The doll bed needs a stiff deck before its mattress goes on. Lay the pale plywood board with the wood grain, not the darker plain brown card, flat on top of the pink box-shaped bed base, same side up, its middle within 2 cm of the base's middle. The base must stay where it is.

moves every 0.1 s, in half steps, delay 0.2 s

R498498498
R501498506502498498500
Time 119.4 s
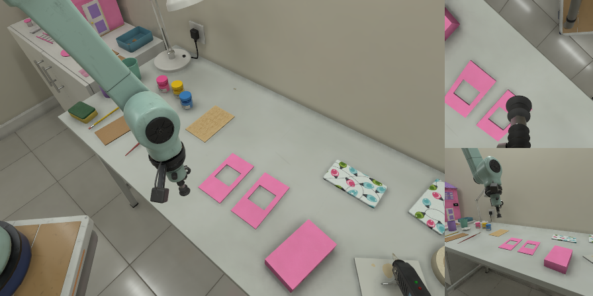C550 R472634331512598485403509479040e418505345

R506498517506492495500
R512500533511486491500
R517502548517482486500
R519504560518478484500
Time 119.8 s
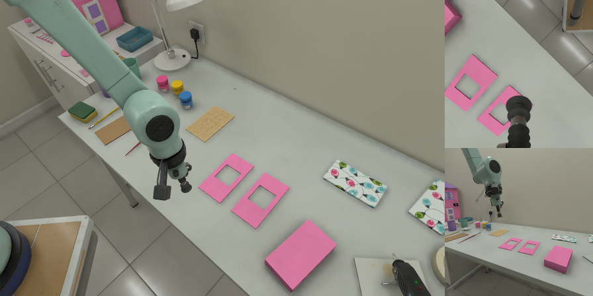C550 R474635335516598490404513474040e418505345

R520504568520474484500
R519506576520472482500
R519506580518470482500
R516510585516470482500
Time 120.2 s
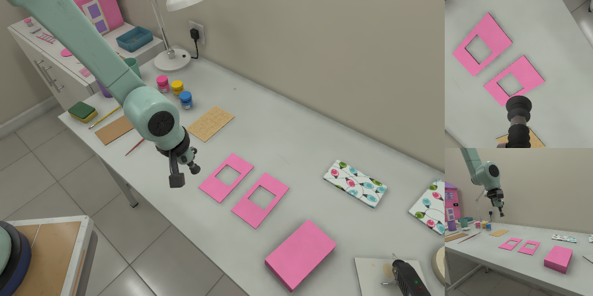C550 R478636351528596508413529459040e420506344

R514512589516468484500
R511516597512466485500
R509520600508468485500
R506522604503468488500
